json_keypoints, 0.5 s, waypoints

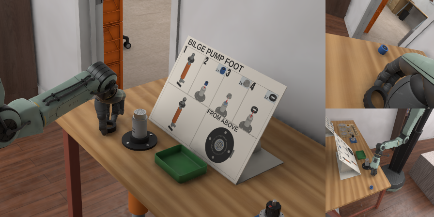R 582 -106 20, 2 0 -100, 99 17 2, 51, tips 20 23 149, 31 92 150, 8 93 149, -13 52 67. Base. Camera -750 -735 918, 82 28 -50, 33 -94 3
{"arm": {"points": [580.5, -106.8, 139.6, 547.3, -112.3, 19.1, 617.3, -100.2, 20.2], "thumb": [20.0, 22.6, 149.0], "index": [31.4, 92.1, 150.2], "middle": [8.0, 93.5, 148.8], "ring": [-13.5, 52.2, 67.2]}, "base": [0.0, 0.0, 0.000]}

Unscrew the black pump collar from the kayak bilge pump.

{"arm": {"points": [580.2, -106.9, 138.5, 537.8, -114.3, 17.8, 626.3, -98.7, 19.2], "thumb": [19.5, 10.9, 148.9], "index": [30.6, 98.8, 150.3], "middle": [8.0, 101.9, 149.8], "ring": [-13.5, 48.9, 75.1]}}
